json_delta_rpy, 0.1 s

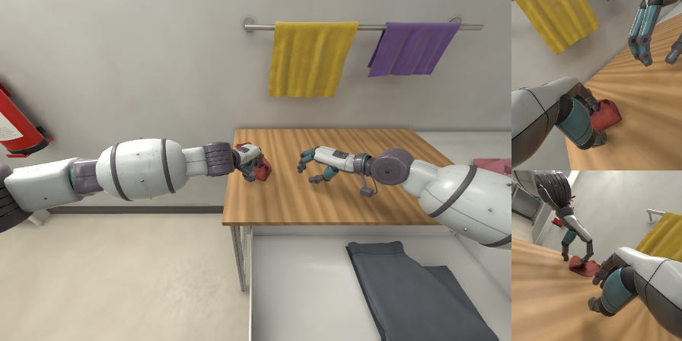R 721 -188 220, 32 35 -88, 59 66 47, 30, tips 21 33 153, 30 83 155, 6 84 154. L 773 8 187, 27 -13 -95, -86 40 -30, 48, tips 21 -24 153, 30 -92 154, 6 -93 155. Base. Head 0 42. Camera 236 0 673, 74 0 -67, 0 -100 0

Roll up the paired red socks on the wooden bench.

{"right": {"grip": 0.26}, "left": {"position": {"x": 0.2, "y": -0.4, "z": -1.7}}}
